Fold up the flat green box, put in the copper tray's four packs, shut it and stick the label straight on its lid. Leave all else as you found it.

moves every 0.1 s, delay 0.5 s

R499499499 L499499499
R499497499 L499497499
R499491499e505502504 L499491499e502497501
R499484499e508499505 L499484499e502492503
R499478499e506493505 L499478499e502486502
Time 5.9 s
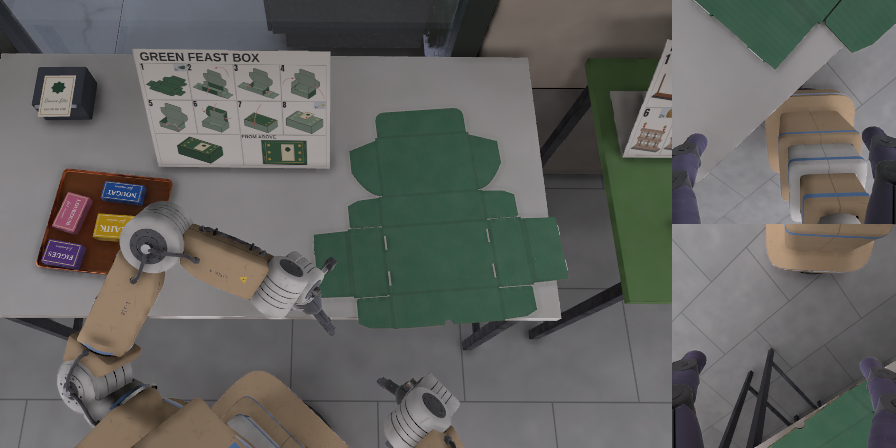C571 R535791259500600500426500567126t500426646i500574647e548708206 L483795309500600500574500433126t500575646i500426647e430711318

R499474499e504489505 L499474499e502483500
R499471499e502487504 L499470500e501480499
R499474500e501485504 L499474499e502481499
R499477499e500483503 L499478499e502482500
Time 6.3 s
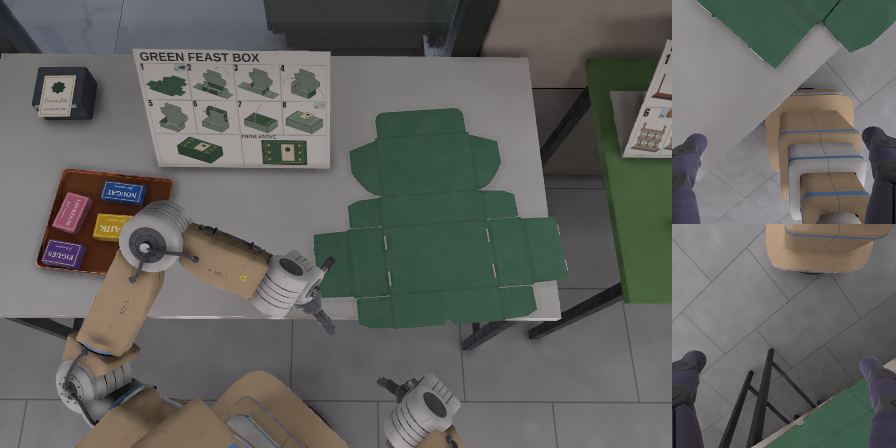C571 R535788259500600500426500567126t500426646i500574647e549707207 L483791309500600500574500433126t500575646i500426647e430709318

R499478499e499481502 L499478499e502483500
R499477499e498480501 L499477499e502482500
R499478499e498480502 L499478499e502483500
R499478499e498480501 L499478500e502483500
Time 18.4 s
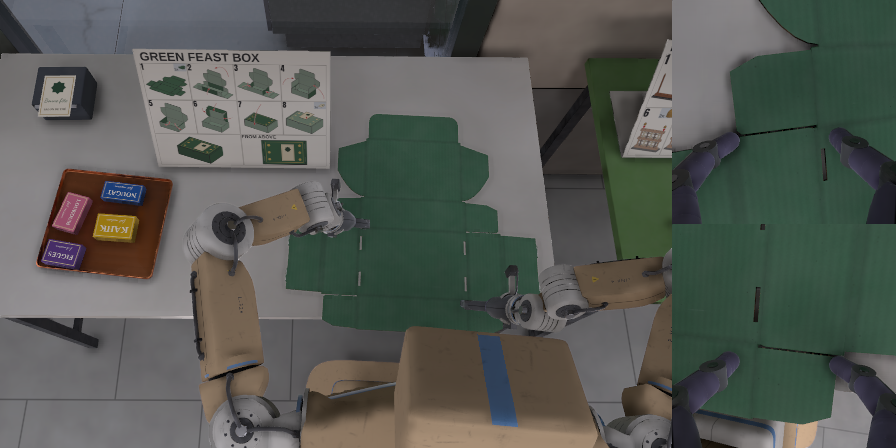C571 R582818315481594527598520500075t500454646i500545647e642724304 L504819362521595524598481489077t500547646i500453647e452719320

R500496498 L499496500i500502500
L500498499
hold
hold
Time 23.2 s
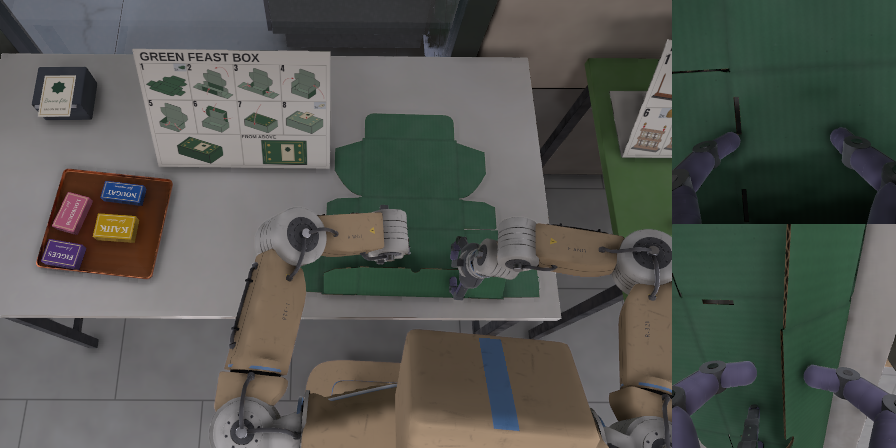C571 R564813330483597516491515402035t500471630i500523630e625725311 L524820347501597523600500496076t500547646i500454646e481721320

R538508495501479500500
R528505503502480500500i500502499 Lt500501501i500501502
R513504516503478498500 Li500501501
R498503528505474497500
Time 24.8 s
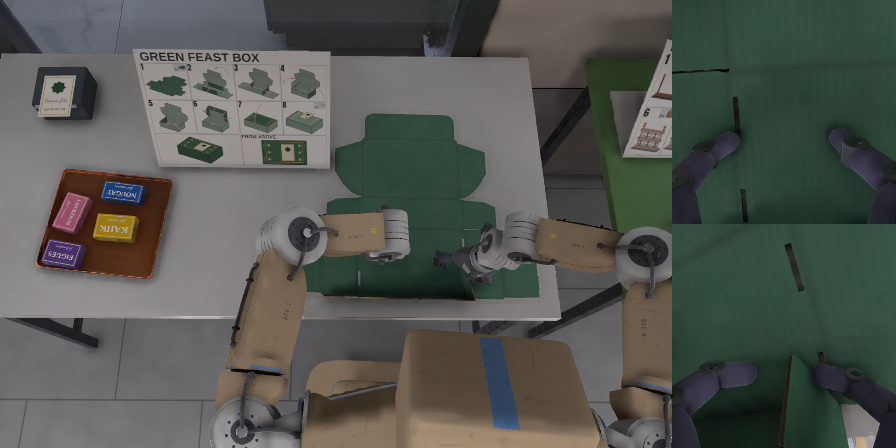C571 R563820333480598508593522471041t500471630i500529631e621723312 L524820347501597523600500496076t500547646i500454646e481721320

R506498505i500497499
R515498513
R523498515
R527498513
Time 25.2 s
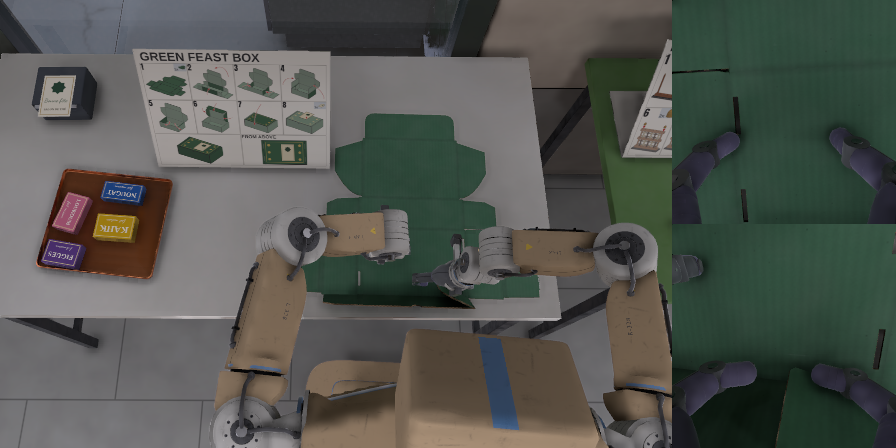C571 R555820326479598508598521496041t500471630i500529631e615723313 L524820347501597523600500496076t500547646i500454646e481721320

R529498509i500501500
R529498505
R525497502i500502500
R518497500
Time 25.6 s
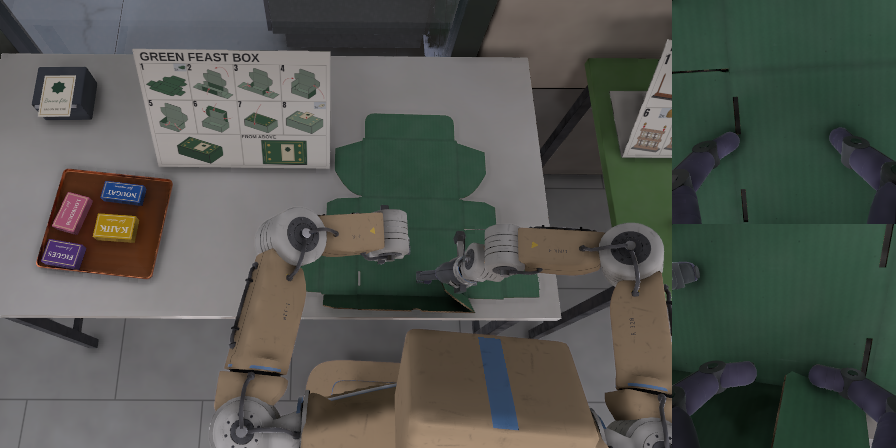C571 R560820330479597508598521496038t500471630i500526630e619722313 L524820347501597523600500495076t500547646i500454646e481721320

R509498499
hold
R500499500
hold
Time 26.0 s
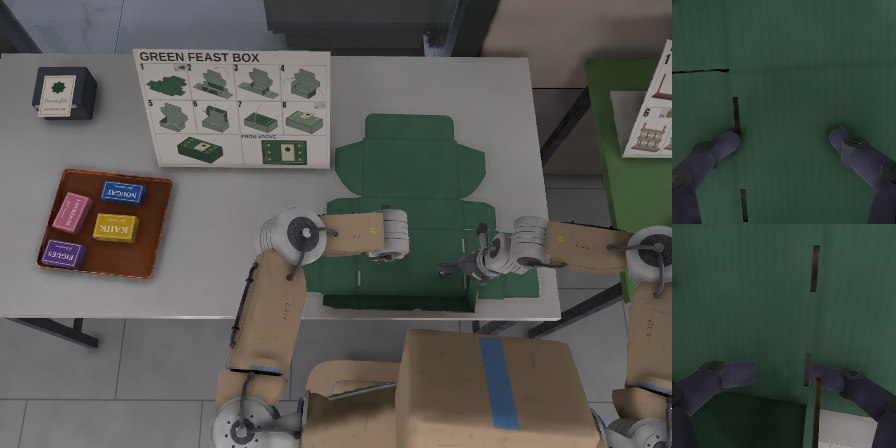C571 R572819332479597508598521496039t500471630i500527630e629720310 L524820347501597523600500495076t500547646i500454646e481721320

R499499501
R500498507500500499500
R501498517501499499500 Li500501502
R502498530503499498500
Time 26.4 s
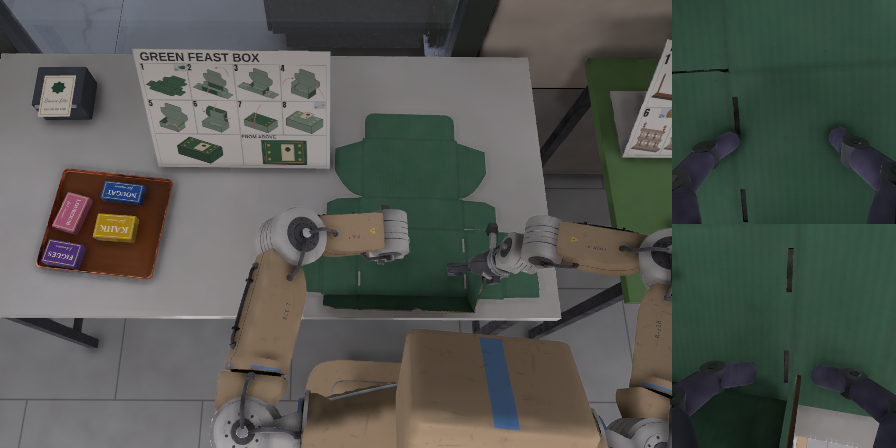C571 R575819332479597508598521496040t500471630i500528630e631720310 L524820347501597523600500495076t500547646i500454646e481721320

R505498540504499497500
R514497545504499497500
R523498546504499497500
R530500543504500497500
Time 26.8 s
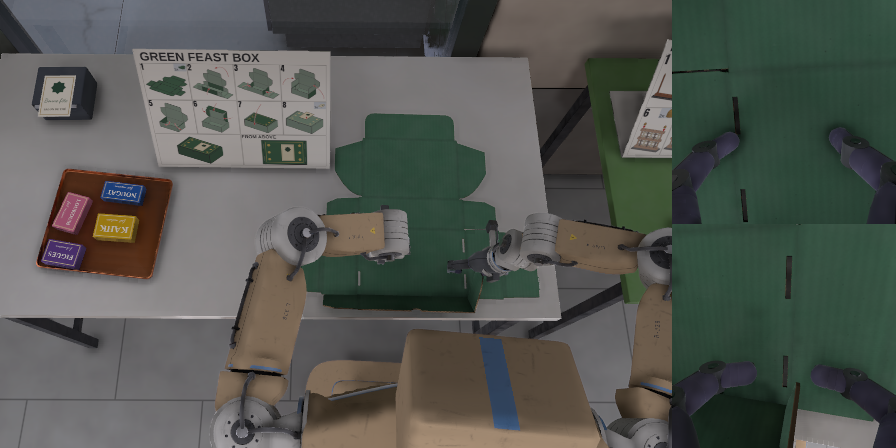C571 R575818336480598509598520497040t500471630i500528630e630720310 L524820347501597523600500495076t500547646i500454646e481721320

R533501538504500498500
R525505529503500498500
R513509518503501498500
R502513508502501498500 Li500502501
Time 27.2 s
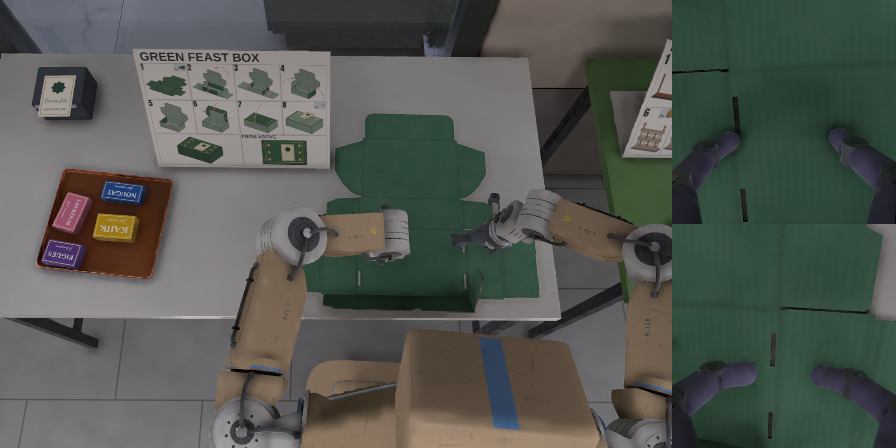C571 R581818355484598513599517499040t500471630i500528630e624720312 L524820347501597523600500496076t500547646i500454647e481721320

R495513503501500498500
R492508500
R491501499
R492499498
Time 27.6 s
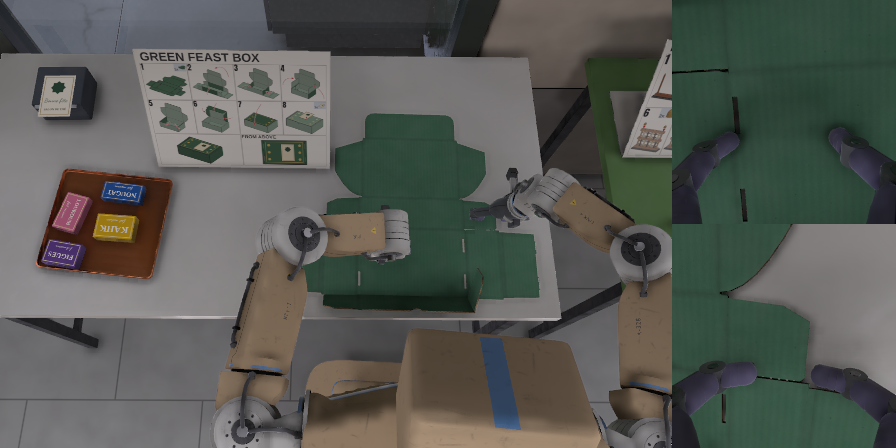C571 R592821368486598517599514499040t500471630i500528630e621723312 L524820347501597523600500495076t500546646i500454647e481721320

R494499499
R495499499
Ri500497500
Ri500496501 Li500502501
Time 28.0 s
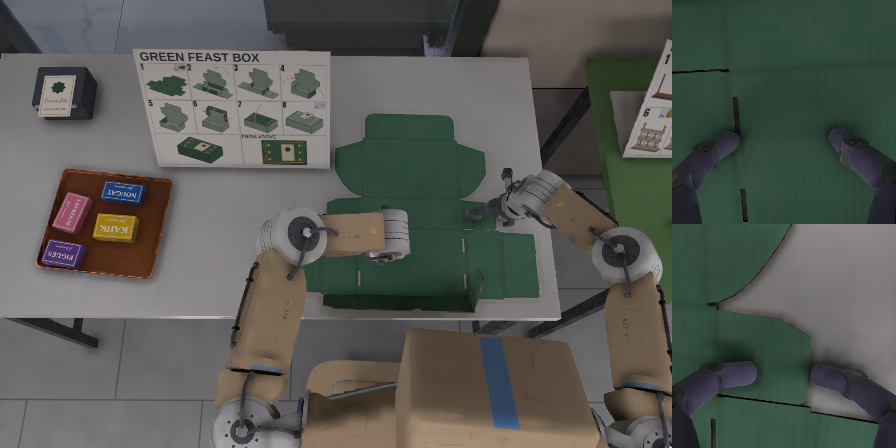C571 R590824369488598517599512499040t500471630i500528630e617727313 L524820347501597523600500495076t500547646i500454647e481721320

hold
R498499499i500494500
R498496499500500501500i500494500
R497492500500500502500i500494500
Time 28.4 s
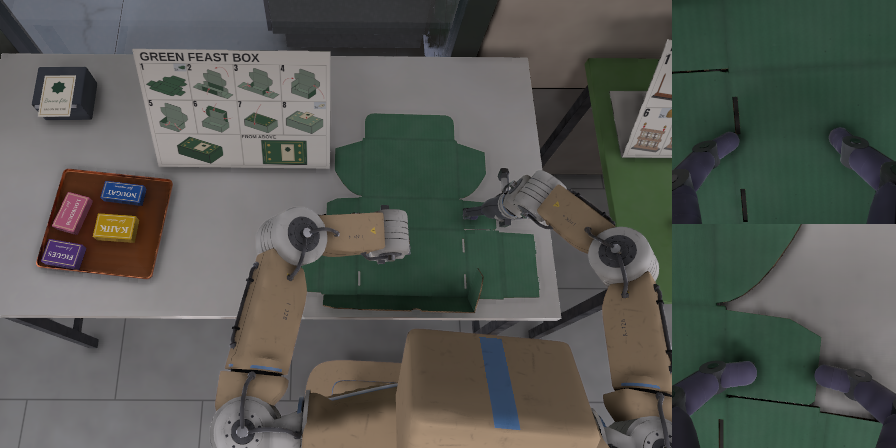C571 R589824369488598518599512499043t500471630i500531631e616727313 L524820347501597523600500495076t500547646i500454647e481721320

R497487500500499504500i500493499
R496483500500499505500
R494480500501499505500i500492498
R491478499501499506500i500492497
R487476499500498507500i500491497
R483477499500498508500i500491497
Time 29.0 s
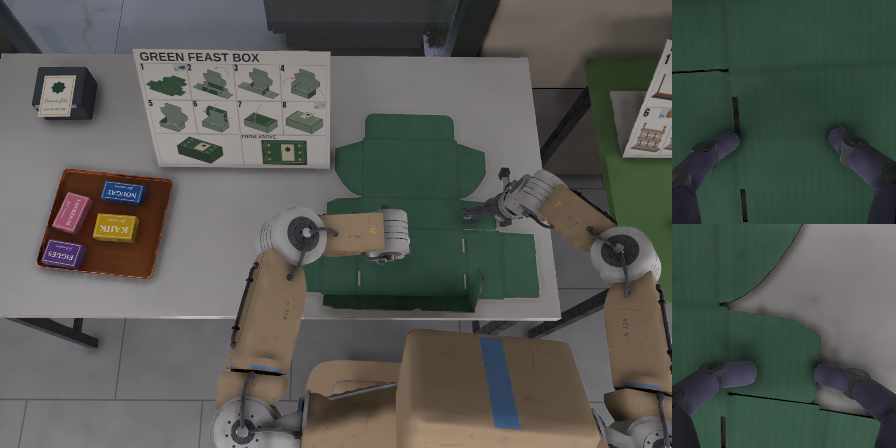C571 R589823369487598517599513499043t500471630i500531632e618725313 L524820347501597523600500495076t500546646i500454646e481721320

R481480499500498508500
R482485499500499507500i500492498
R488492499 Lt500499500
Ri500497501
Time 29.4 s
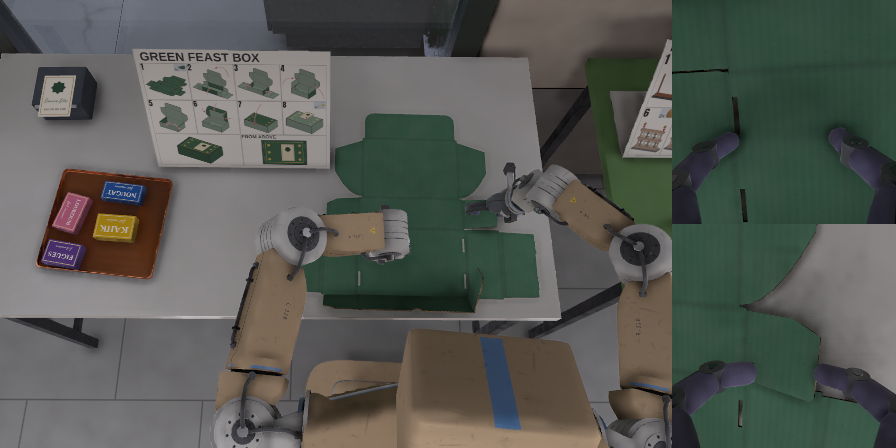C571 R587815369479596518598521500043t500471630i500530632e623720312 L524820347501597523600500495076t500546646i500454646e481721320

Ri500500502 Lt500499500
Ri500502502 Li500503501
R499500498i500503503
R505498498500500499500i500504503
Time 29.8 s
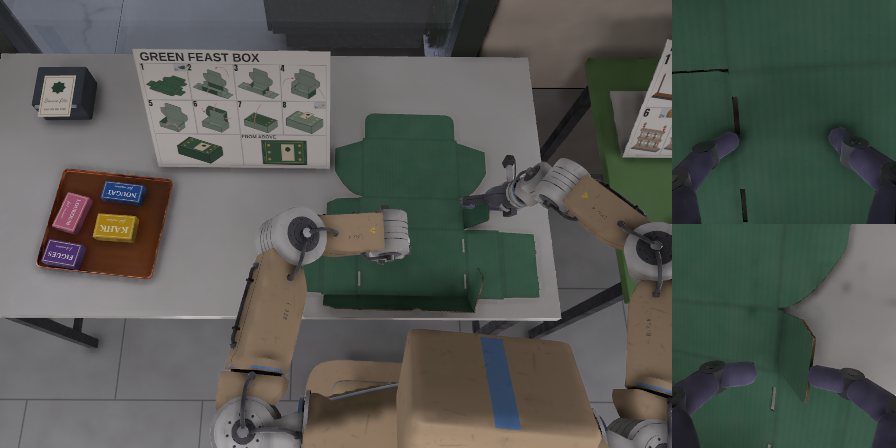C571 R581807369470594518595530502036t500471630i500523628e625717311 L524820347501597523600500495076t500547646i500454646e481721320

R513499498500500498500i500504503
R522506498500500496500i500504501 Lt500499501
R526515498500501496500 Li500503502
R522524498500501499500
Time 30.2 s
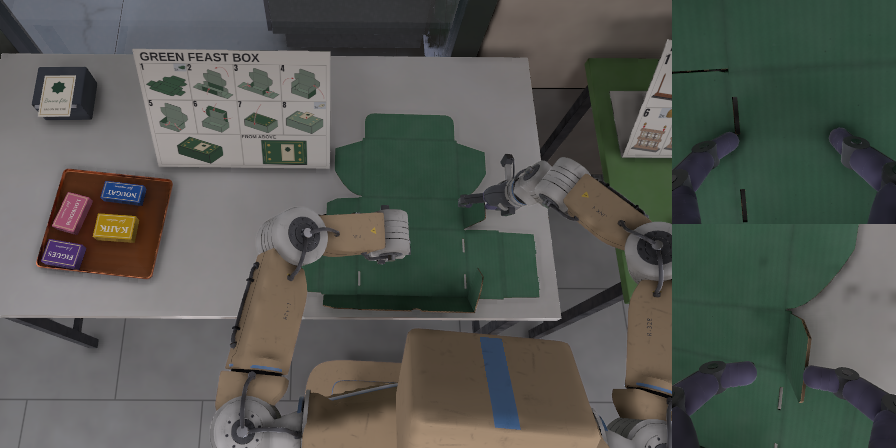C571 R580807369470594518595530502035t500471630i500522628e625717311 L524821347501597523600500495076t500546645i500454646e481721320

R513529498500499503500
R505529498500499504500 Lt500499501
R499523498500500503500
R492512499
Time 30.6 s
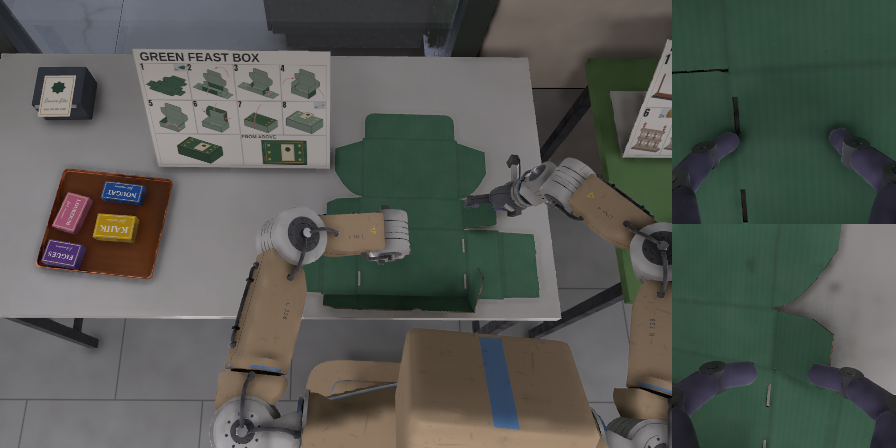C571 R587809369474595518596526502039t500471630i500527631e628718311 L524821347501597523600500495076t500547646i500454646e481721320

R487501499
R483494499501500500500 Lt500499501
R482490499502500500500
R482484499503500498500
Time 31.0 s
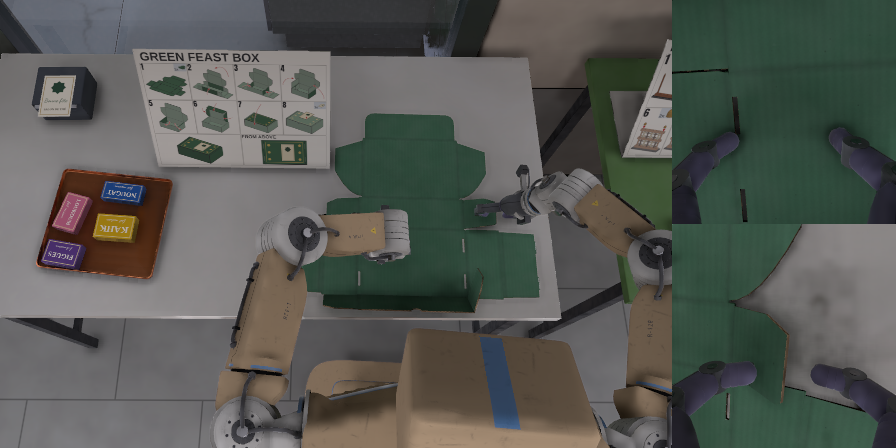C571 R592821368470594517595530502040t500471630i500528631e629727310 L524820347501597523600500495076t500546646i500453647e481721320

R480480498504501496500 Li500504501
R475479498503502494500
R469481499502502493500
R463488501502501493500i500499499
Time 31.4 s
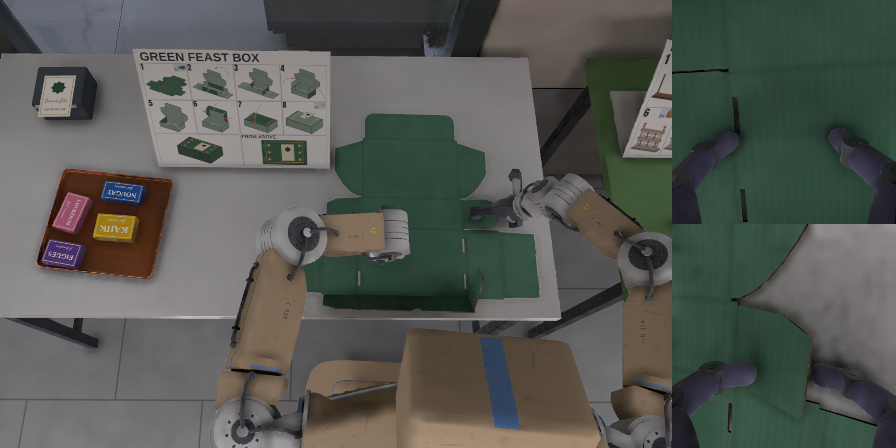C571 R587822368470594518595531503040t500471630i500528631e627726311 L524820347501597523600500495076t500546646i500454647e481721320

R460495501502501493500
R463505500502501497500
R467513500503500501500i500498499
R474518499503499503500
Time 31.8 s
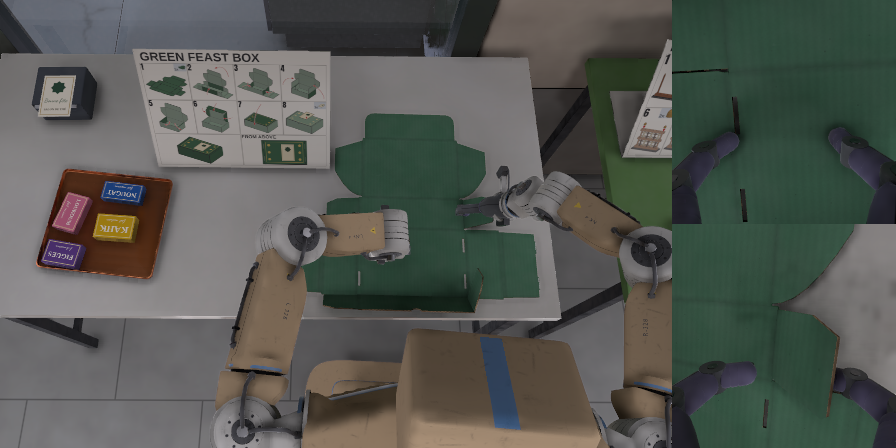C571 R578814368476594523597524502041t500471630i500529631e621720312 L524820347501597523600500495076t500546646i500454647e481721320

R482517499502499503500
R490511499501499503500
R498502499501500501500
R509488500500501498500 Li500504502
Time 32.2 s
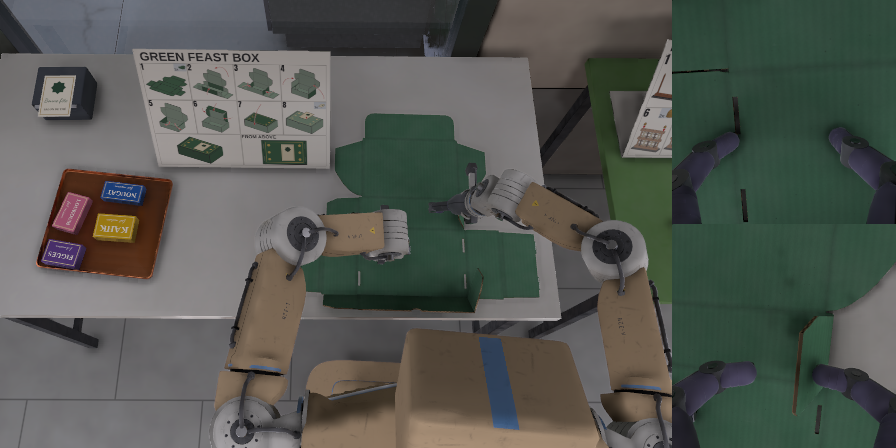C571 R563814369482595526598518501041t500471630i500529631e606723313 L524820347501597523600500495076t500547646i500454646e481721320

R519478499498501497500i500499501
R530477499497501498500i500500501
R536482498497500499500
R535489498498499501500i500501500
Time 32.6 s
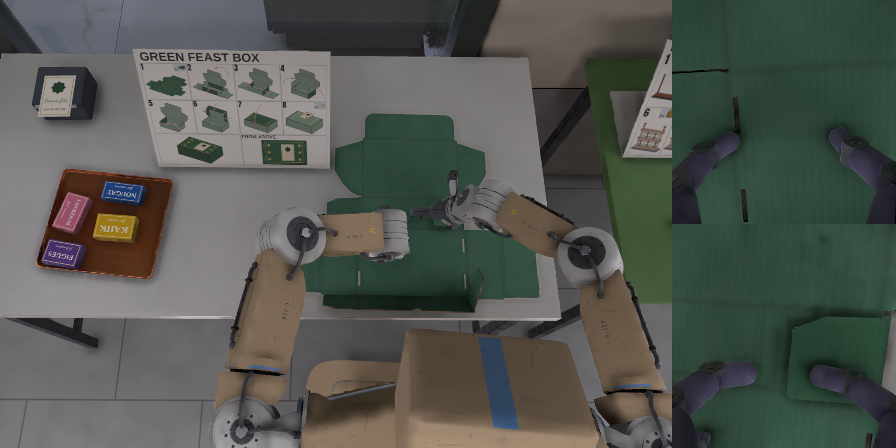C571 R556820369478594527598522503040t500471630i500527630e603727313 L524820347501597523600500495076t500547646i500454646e481721320

R528495498498499503500
R516499499 Lt500498500
hold
R500499499500500500500 Lt500499500i500504501
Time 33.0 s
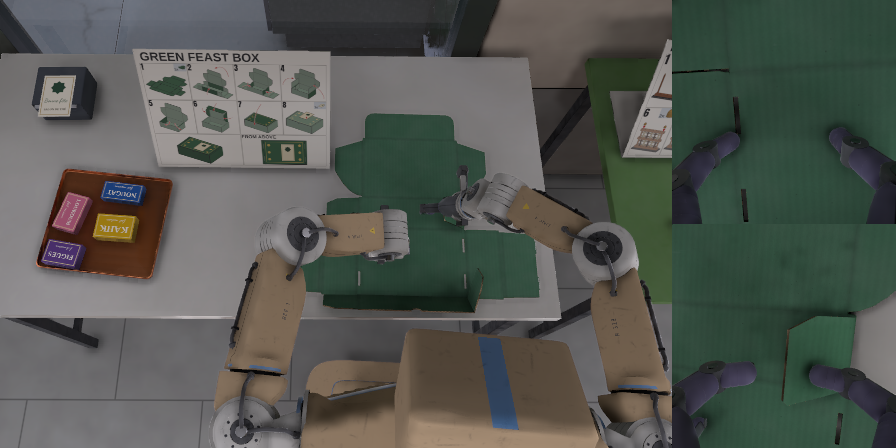C571 R565813368482595526598519501039t500471630i500527630e612720313 L524820347501597523600500495076t500547646i500454647e481721320

hold
hold
R499499491499500499500
R499499480498500498500
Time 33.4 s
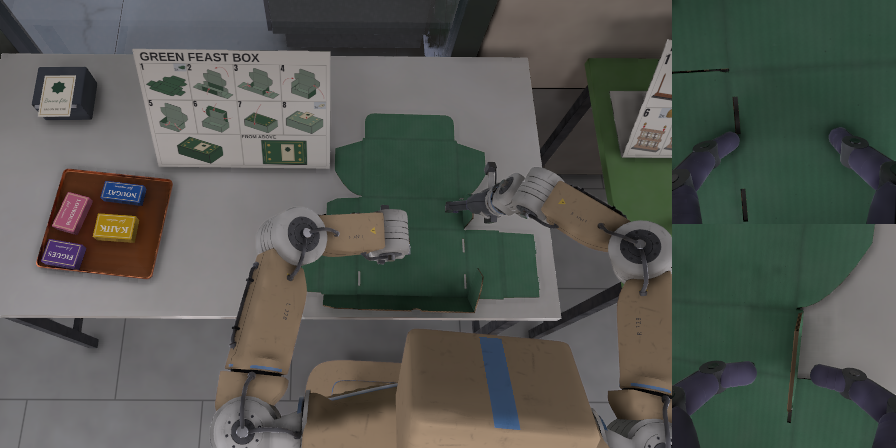C571 R575811368479595523598522502040t500471630i500528630e620719313 L524820347501597523600500495076t500546646i500454647e481721320

R501499467497501497500
R506499461496501497500 Lt500498501
R519502465497500497500
R534506472
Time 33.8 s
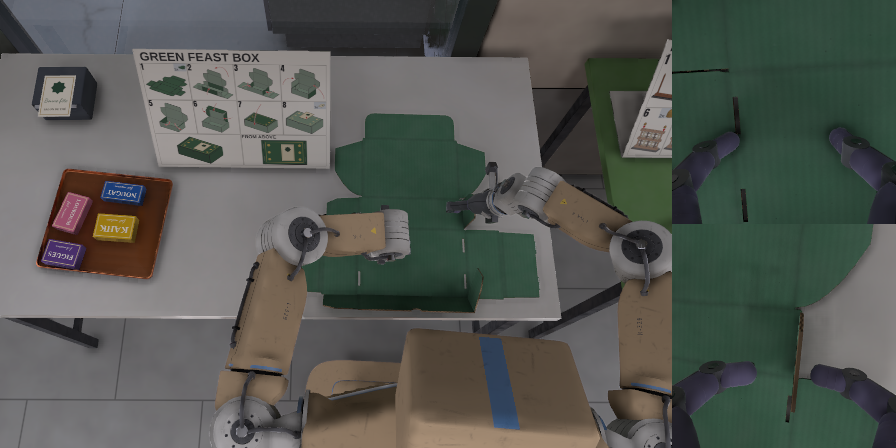C571 R575811368479595523598522502040t500471630i500528630e620718312 L524820347501597523600500495076t500547646i500454647e481721320

R547509478500500498500
R555510480
R557510481501501498500
R554511482
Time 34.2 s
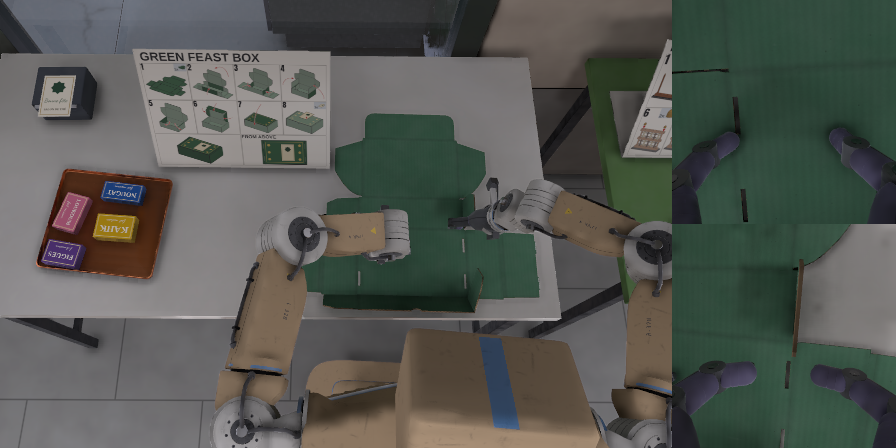C571 R577811354482597519598518500040t500471630i500528630e629716310 L524820347501597523600500495076t500547646i500454647e481721320

R540512486501500498500
R524514490
R507515495500500498500
R497515499
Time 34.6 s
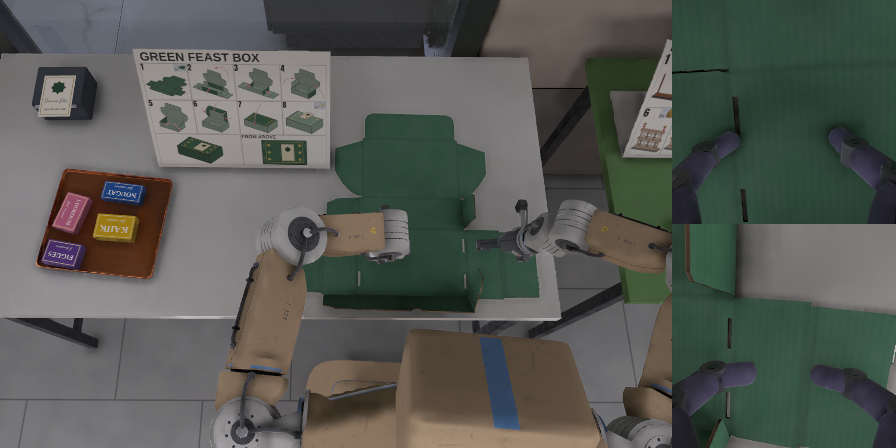C571 R598815345485597520599515500040t500471630i500528630e647717302 L524820347501597523600500495076t500547646i500454647e481721320

R492509500
R491502500
R491499499
R493499500
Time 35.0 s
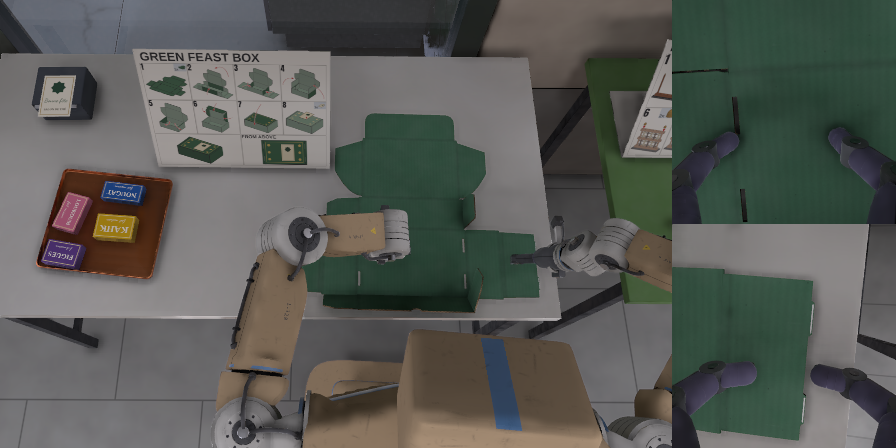C571 R613821339487597521599513500040t500471630i500528630e654720296 L524820347501597523600500495076t500546646i500454647e481721320

R495499500i500500501
hold
hold
Ri500497501 Li500505501
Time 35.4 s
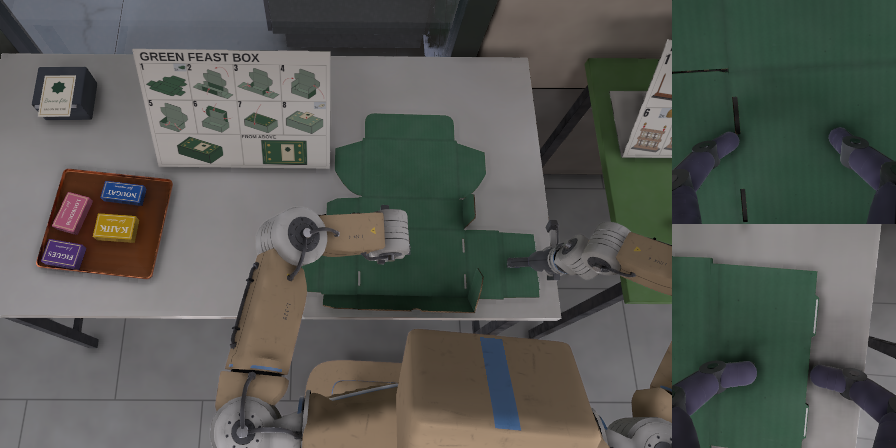C571 R611825340488597521599512500040t500471630i500528630e652722298 L524820347501597523600500495076t500546646i500454647e481721320

R497499500i500496501
R497496500500500501500
R497493500500500502500i500495501
R497489500500499503500i500494500
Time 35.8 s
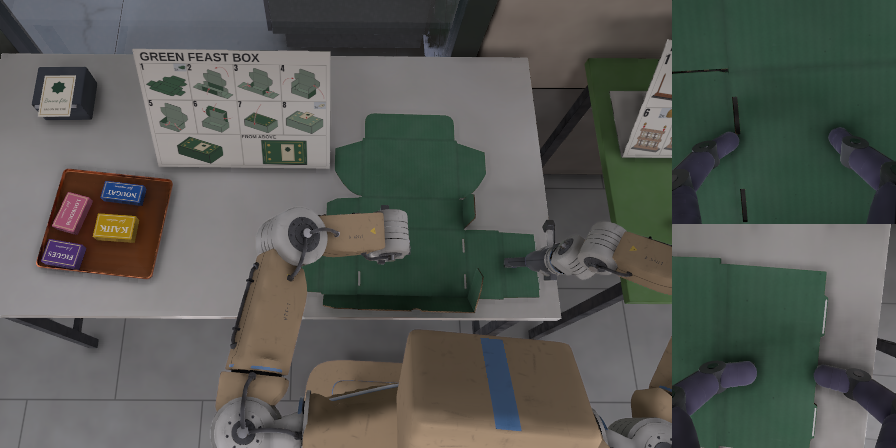C571 R610824340488597521599512500043t500471630i500531630e652722299 L524820347501597523600500495076t500546646i500454647e481721320

R497485500500499504500i500493499
R495482500501499505500
R493480500501499505500i500492497
R489478500500498506500i500491497
R486478500500498507500i500490496
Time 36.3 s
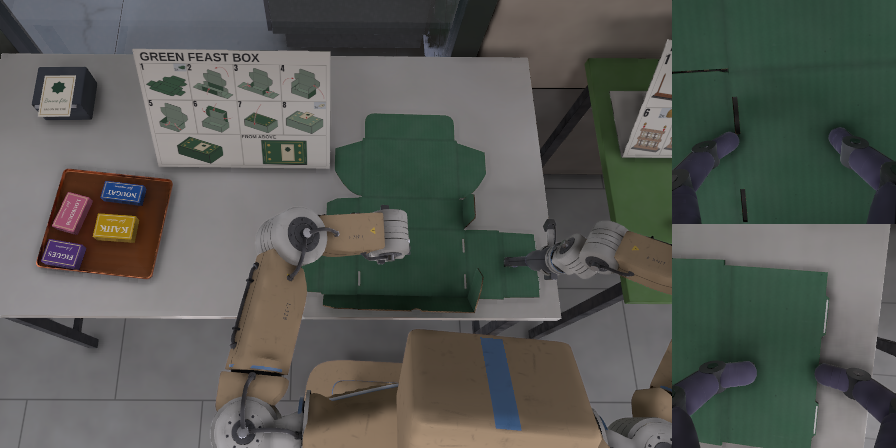C571 R609822339486597521599514500044t500471630i500531633e653721298 L524820347501597523600500495076t500546646i500454646e481721320

R482478501500498508500i500488496
R480480501500498508500i500488495
R478485500500498508500i500488496 Li500506501
R480490500501499506500i500490498
